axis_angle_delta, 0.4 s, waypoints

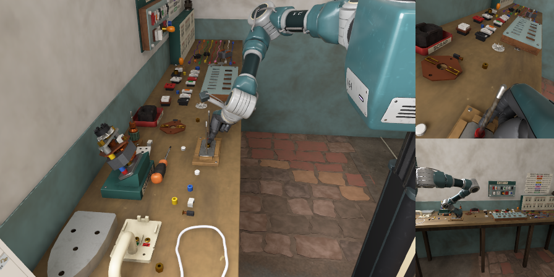R 431 -280 835, 37 2 -93, 9 -100 1, 7, tips 15 30 124, 16 60 125, 7 46 62, -10 43 56, -22 42 50. Base. Camera 346 635 1375, 9 -86 -51, -100 -10 0

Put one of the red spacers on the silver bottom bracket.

position: 0.1 -0.1 -0.1; gripper: 1.3; thumb: 0.0 -0.3 0.0; index: -0.1 0.5 0.0; middle: 0.0 -0.2 0.7; ring: 0.0 -0.3 0.7; little: 0.1 -0.3 0.5
base: 0.0 -0.1 0.0
